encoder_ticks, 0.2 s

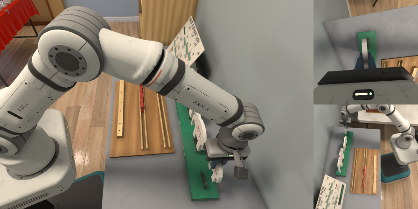R joints 30 40 82 0 58 -97, 600 -305 185, 0 1 -100, -92 38 0, 11. Torso joints 521. Base. Camera 303 -446 732, 31 60 -73, 90 -43 3
2384,2504,2980,2051,2710,941,11,521,0,0,2048

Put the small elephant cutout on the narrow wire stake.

2379,2532,2941,2049,2719,950,0,521,0,0,2048
